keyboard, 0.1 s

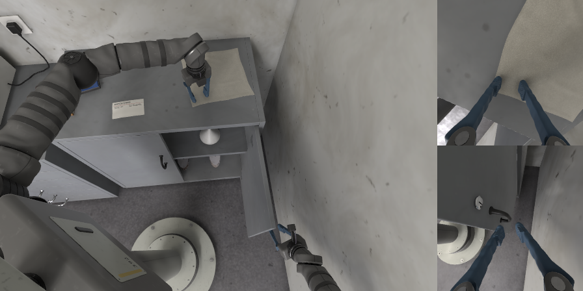R 248 1132 70, -22 84 49, 91 0 41, 27. L -82 841 574, 0 100 0, 88 0 48, 41. Camera 1707, 0 92 39, 100 0 0

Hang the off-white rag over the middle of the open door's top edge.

L> x10
